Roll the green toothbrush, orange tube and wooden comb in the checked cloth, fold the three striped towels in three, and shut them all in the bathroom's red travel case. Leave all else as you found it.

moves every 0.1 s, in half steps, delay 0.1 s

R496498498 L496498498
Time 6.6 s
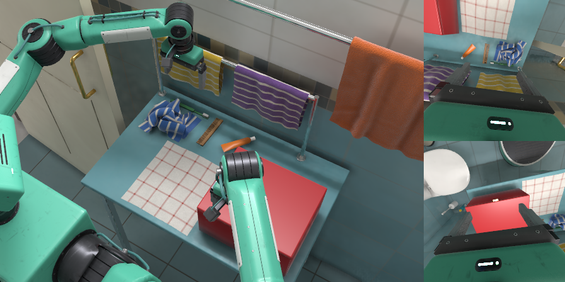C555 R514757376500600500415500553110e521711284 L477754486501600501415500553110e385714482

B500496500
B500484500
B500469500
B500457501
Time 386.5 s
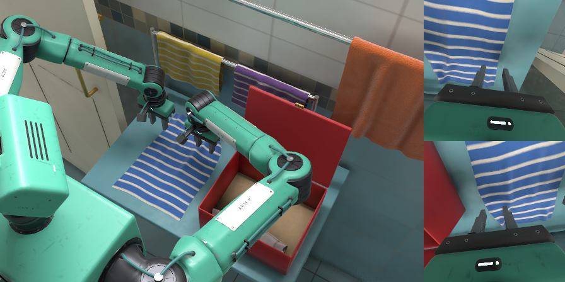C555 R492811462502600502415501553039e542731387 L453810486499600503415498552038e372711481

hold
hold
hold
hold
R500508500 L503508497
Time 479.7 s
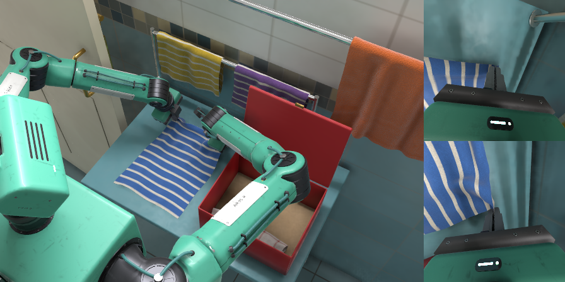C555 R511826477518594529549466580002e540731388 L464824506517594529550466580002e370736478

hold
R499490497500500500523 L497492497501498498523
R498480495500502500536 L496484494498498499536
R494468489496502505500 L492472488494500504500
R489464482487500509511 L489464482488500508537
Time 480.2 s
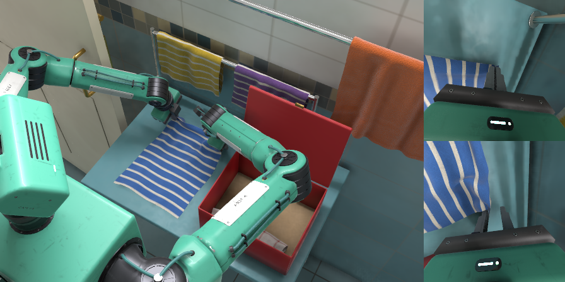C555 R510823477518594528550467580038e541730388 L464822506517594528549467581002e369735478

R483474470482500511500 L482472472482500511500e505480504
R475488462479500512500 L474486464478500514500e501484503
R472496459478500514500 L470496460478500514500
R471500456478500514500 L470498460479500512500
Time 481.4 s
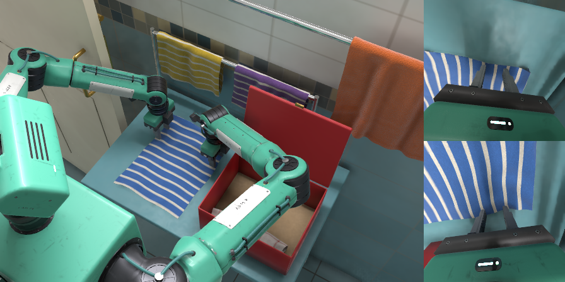C555 R501828462501600500553499585039e541734387 L454827492500600500552500585039e369736478

hold
L501498498
hold
R499500497499498502500 L498500499
R499504497 L498502499
R499504497 L498504499
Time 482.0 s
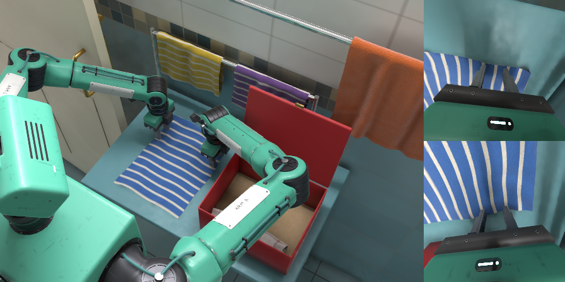C555 R500828462500600500552500585039e541734387 L454828492500600500552500585039e369736478

R499504497 L498504499
R499504497 L498504499
R499504497 L498504499
L498502499
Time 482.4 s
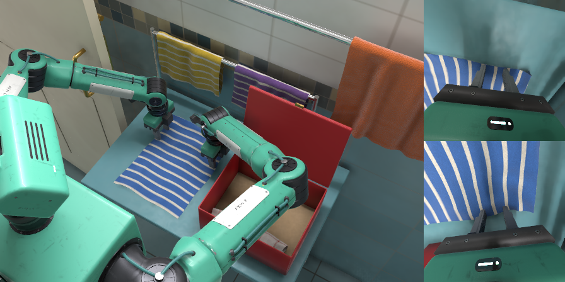C555 R500830462500600500552500585039e540735387 L453829492500600500552500585039e369737478

R501500498
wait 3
R499500497 L499502497
R499502497
R501504498 L499504497
R501506498499500502500
L498506499
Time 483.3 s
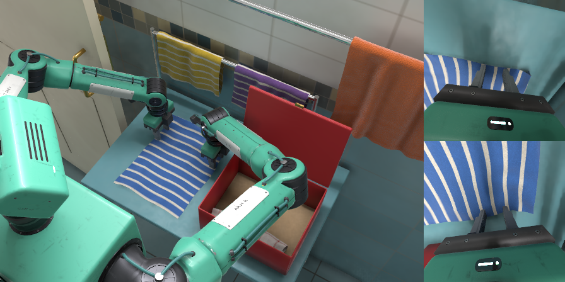C555 R500830462500600500552500585039e540736387 L453829492501600500552499585039e369737478

R499506497500500500495 L498506499499500502494
hold
hold
R501504498
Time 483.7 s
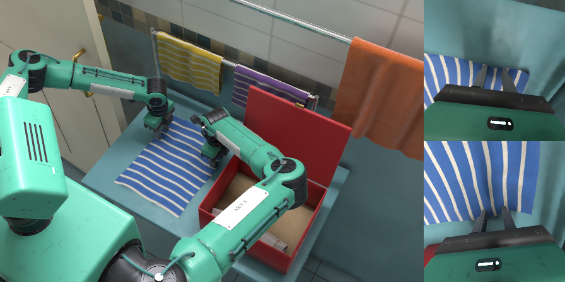C555 R500830462500600500552500585034e540736387 L453829492500600500552500585033e369737478

R501504498500500500495 L499506497500500500495
hold
R499506497500500500494 L497506497499500502495
hold
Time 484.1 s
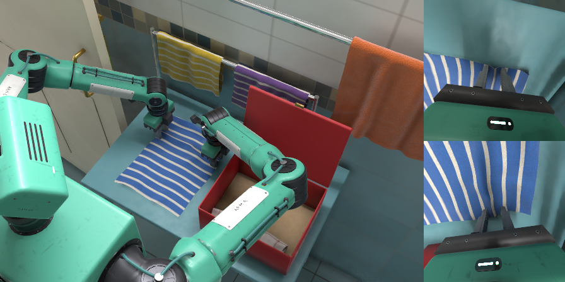C555 R500830463500600500552500585029e540736387 L453829492500600501552499585028e369737478

R499504497499500502495 L497504497500500500495
hold
R500506496500500500495 L499506497499500502494
hold
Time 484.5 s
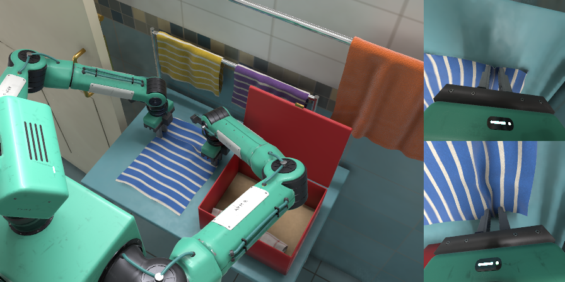C555 R500830463499600500552500585018e540736387 L453829492501600501552499585019e369737478

R500504496500500500493 L499506497500500500494
R499504497500500500493 L499506497500500500494
R501506498500500500495 L497504497500500500495
hold
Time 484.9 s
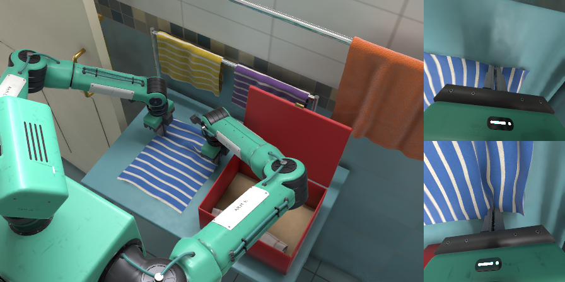C555 R500830462499600501552500585004e540736387 L453829492500600501552499585004e369737478

L499506497
hold
hold
hold
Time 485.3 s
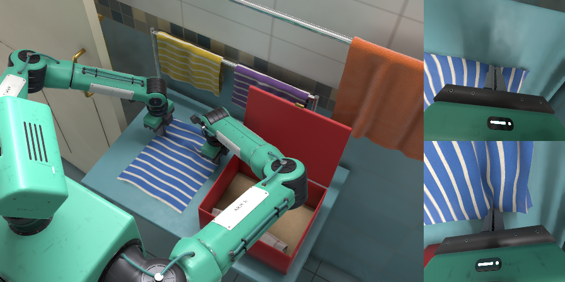C555 R500830463499600500552500585003e540736387 L453829492500600501552499585002e369737478

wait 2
R498484495501500498500 L496486494
R497460492502500496500 L493464490503502499500
R494432489504500495500 L492436488505502498500
R490414482506500496500 L490418482506500496500
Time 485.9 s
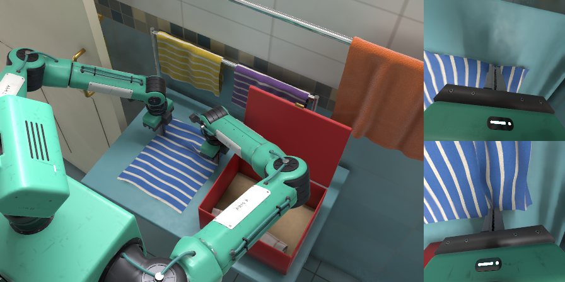C555 R500827462501600501552499585003e541733387 L453826492501600501552499585002e367736478

R488410479505500498500 L488410477506500496500e471456507
R488412477503500497500 L488412477e473454506
R487414476 L487414476503500499500e474456504
R486416474501500498500 L486416474503500499500
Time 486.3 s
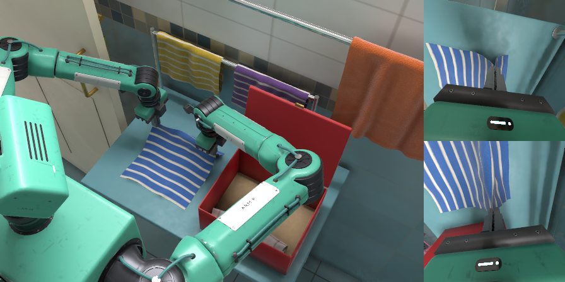C555 R498808458503600506552493585003e547722383 L450808487503600506553494585002e360726479

R483416470503500499500 L485414471503500499500
R484414467503500499500 L484414468503500499500
R484414468503500499500 L485414469
R485416469 L486414472501500498500e483460499
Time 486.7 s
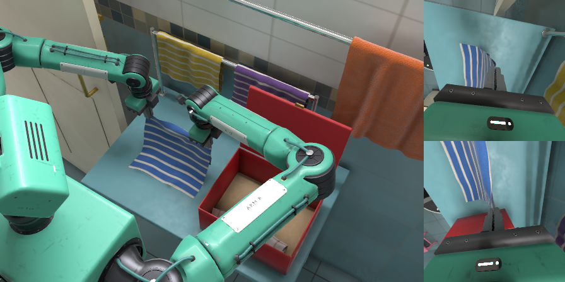C555 R494790453504600508552491585003e551711380 L447789482505600508553491585002e353718479

R485414469501500498500 L488412473501500498500
R487410470501500498500 L488410473503500499500
R492406470501500498500e503446484 L492406470
R494404469501500498500e505444478 L495402467502500501500
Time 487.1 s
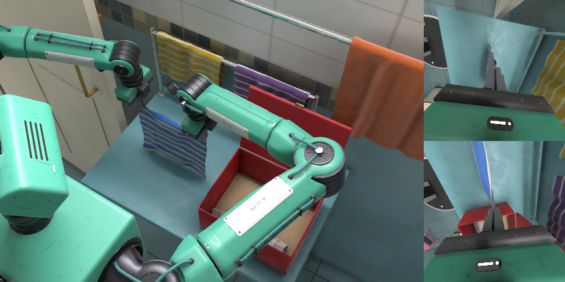C555 R491771447506599509552489585003e553701376 L444770476506599509552489584002e349709479

R498402466503500499500e508450473 L500402467503500499500
R502406466e509454471 L504406467
R507418466501500498500e509462471 L507416466
R510430467501500498500e510466469 L511428466502500501500
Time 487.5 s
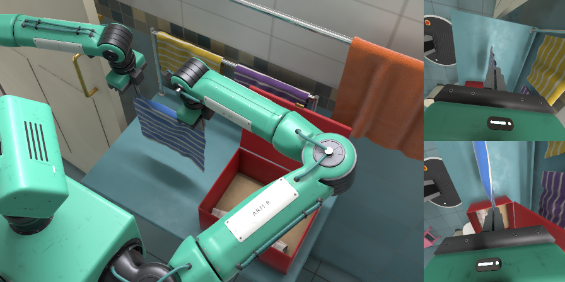C555 R490750440506599511552487585003e555689370 L443750469507599511552487584002e348700478

R518444464 L518444464503500499500
R531454461501500498500 L529456460
R550466452 L549464450501498498500e564468500
R567472445503498499500 L567470440e581466499
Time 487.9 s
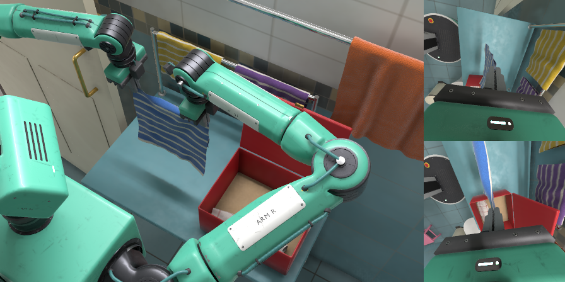C555 R495737433508599512552486584003e558683361 L447737461507599512552486584002e354693478

R578478439 L577478436503498499500e596474497
R582484440501498498500 L580486435e597480493
R579492446 L577492441501498498500e595482488
R575496450501498498500 L573496445502498496500
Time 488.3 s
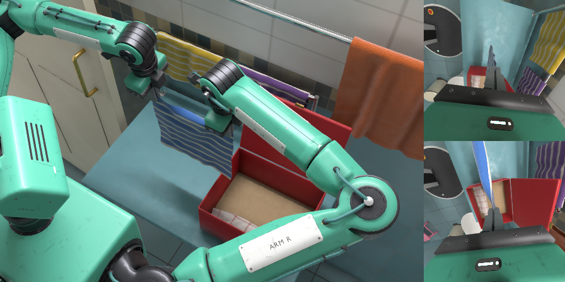C555 R511732420508599513551485585003e566684342 L463732449507599513551485585002e374686477

R575498450 L572498447
R576498449501498498500 L574500448
R575498450e513524418 L574500448501498498500
R573498450e507520422 L574498448
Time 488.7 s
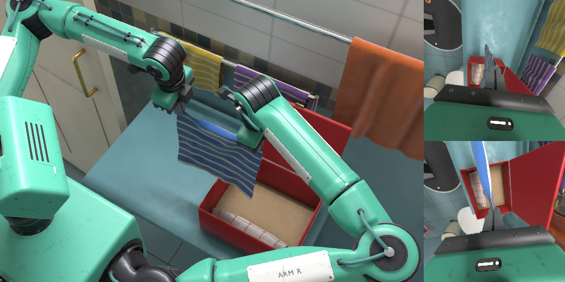C555 R528732410508599514549484585003e572690323 L480732437508599514550484585002e394683473

R570498452501500498500e503524429 L571498451
R568500456e501526435 L567502453501500498500
R567516458e499528434 L565518457
R563534458 L563536458
